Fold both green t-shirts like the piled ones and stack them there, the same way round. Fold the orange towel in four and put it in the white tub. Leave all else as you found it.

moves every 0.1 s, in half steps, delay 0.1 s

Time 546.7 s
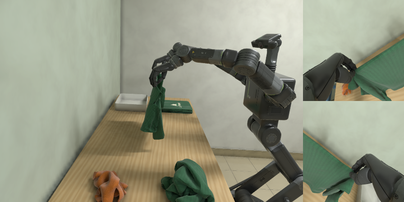C516 R514566640479598499402479496000t517544622i518559626m504555625r487551622l472553609e614536684 L510566555480598500598520499000t511450619i522445625m503440627r487448622l472446610e610525509

hold
hold
hold
hold
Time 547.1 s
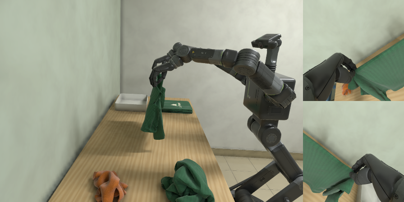C516 R514566640479598499402479496000t517544622i518559626m504555625r487551622l472553609e614536684 L510566555480598500598520499000t511450619i522445625m503440627r487448622l472446610e610525509

hold
R487506500499502508500 L485506499501500509500
R470514502500504519500 L468514500500500519500
R461520503500504523500 L461520501500500523500e482530498
R461518503500504523500 L460520501500500523500e480534497
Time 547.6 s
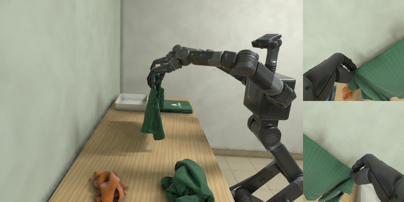C516 R509568640471596499404471497000t517544622i518559626m504556625r487551622l472553609e613538684 L505568555471596500596529499000t511450619i522445625m503440627r487448622l472446610e609527510

R463518502500504523500 L460518499500500523500e480536497
R468520501499504521500 L466518501501502522500e482536498
R493534502 L494534500
R519548500501500498500 L520548498501500498500
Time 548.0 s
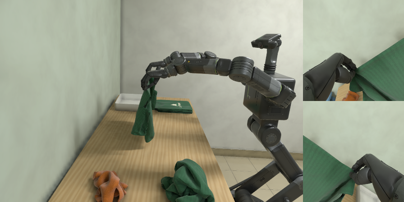C516 R501573641458591500409458500000t517544622i518559626m504556625r487551622l472553609e611541683 L497573555458591501591542499000t511450619i522445624m503440627r487448622l472446610e605534509

R534552499501500492500 L535552497499500491500
R539554499501500492500e507508517 L539554497499500491500
R549556500501500492500 L547556498501500492500
R558554497499500491500 L556556496501500492500
